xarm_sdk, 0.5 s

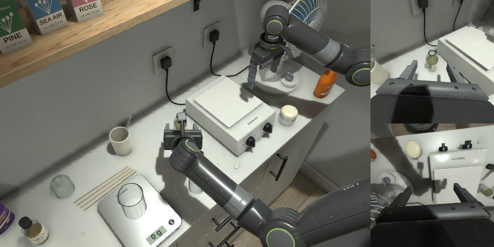R 604 84 191, 0 0 -100, 0 100 0, 110. L 666 394 116, 69 -52 -49, -63 -77 -7, 76. Camera 196 775 868, 49 -41 -77, -66 -75 -1
right.set_servo_cartesian([604.1, 84.5, 191.0, -179.9, -0.1, 179.9])
right.set_gripper_position(850)
left.set_servo_cartesian([666.0, 394.0, 116.0, -172.4, -60.0, -45.6])
left.set_gripper_position(587)

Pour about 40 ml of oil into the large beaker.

right.set_servo_cartesian([603.7, 84.7, 191.2, -179.9, -0.1, 180.0])
left.set_servo_cartesian([680.0, 382.1, 102.3, -179.8, -62.9, -36.2])
